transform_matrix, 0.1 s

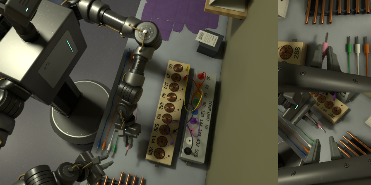R 491 -276 216, 37 52 -77, 88 -45 13, 22. L 528 -172 97, 29 -58 -76, -95 -7 -31, 12. Base. Camera 630 -284 1138, -15 33 -93, 91 42 0
right matrix: 0.278 0.885 0.375 0.491 0.731 -0.448 0.516 -0.276 0.624 0.130 -0.771 0.216; gripper: 0.022
left matrix: -0.125 -0.949 0.290 0.528 -0.814 -0.069 -0.576 -0.172 0.567 -0.308 -0.764 0.097; gripper: 0.012
base: 0.000 0.000 0.000

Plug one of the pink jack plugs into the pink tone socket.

right matrix: 0.278 0.884 0.375 0.491 0.731 -0.448 0.515 -0.276 0.624 0.131 -0.771 0.216
left matrix: -0.301 -0.860 0.413 0.556 -0.851 0.046 -0.524 -0.152 0.431 -0.509 -0.745 0.118; gripper: 0.000
